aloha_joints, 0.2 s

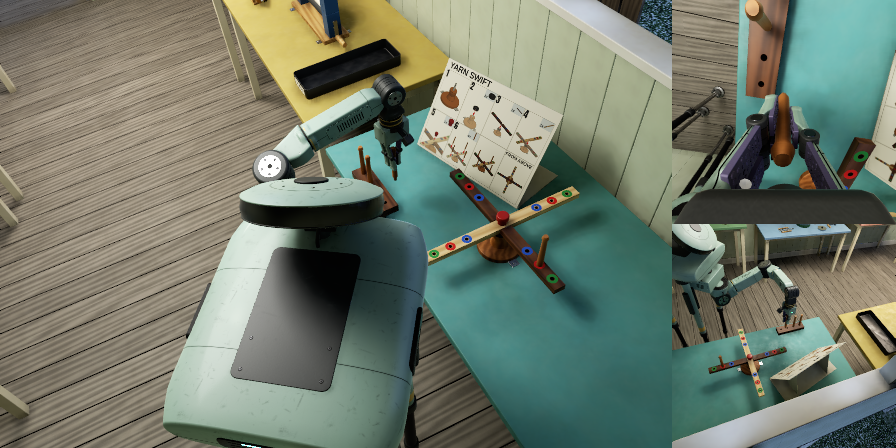R joints -49 109 75 98 69 102 80, 707 -29 173, 0 0 -100, 73 -69 0, 12. Torso joints 590. Base. Camera -476 -281 1317, 61 24 -75, 22 -97 -14
[-0.857, 1.903, 1.308, 1.711, 1.202, 1.773, 1.394, 0.10, 0.590, 0.000, 0.000, 0.000]

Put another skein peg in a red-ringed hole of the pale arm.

[-0.745, 1.939, 1.308, 1.685, 1.169, 1.771, 1.299, 0.00, 0.590, 0.000, 0.000, 0.000]
